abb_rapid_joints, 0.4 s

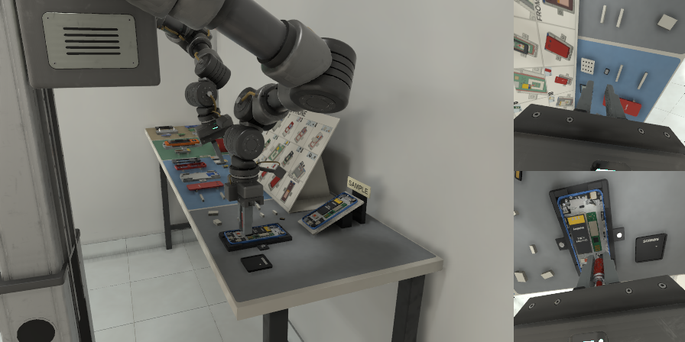R joints 64 -8 -114 93 -72 -27 5, 314 30 41, 1 0 -100, 13 -99 0, 15. L joints 75 58 -122 136 -55 -57 -114, 338 348 133, 35 5 -94, -94 1 -35, 22. Torso joints 937. Base. Camera 106 -773 430, 27 92 -29, 96 -28 0
T_ROB_R: MoveAbsJ [63.9,-8.4,-113.6,92.6,-71.9,-27.0,4.5], vmax, fine, tool0;
T_ROB_R: g_MoveTo 14.7;
T_ROB_L: MoveAbsJ [74.7,57.9,-122.1,136.3,-54.7,-57.1,-114.0], vmax, fine, tool0;
T_ROB_L: g_MoveTo 22.1;
Set_torso [936.5];
Set_base [0.0,0.0,0.0];

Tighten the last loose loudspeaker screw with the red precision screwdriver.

T_ROB_R: MoveAbsJ [63.3,-8.1,-112.7,92.2,-72.6,-27.3,62.7], vmax, fine, tool0;
T_ROB_R: g_MoveTo 0.4;
T_ROB_L: MoveAbsJ [74.9,57.9,-122.1,136.4,-54.8,-57.1,-113.8], vmax, fine, tool0;
Set_torso [935.7];
